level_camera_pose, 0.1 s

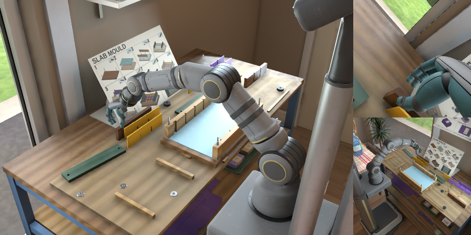R -216 795 1142, 0 100 0, -82 0 57, 29, tips 13 18 105, 18 60 105, 3 60 105. Base. Camera 879, 0 56 83, 100 1 0
R446699536500600500418500557029t500500500i500500500m500500500 B500500500

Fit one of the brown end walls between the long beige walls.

R446701535500600500418500557024t500502500i500499500m500498500
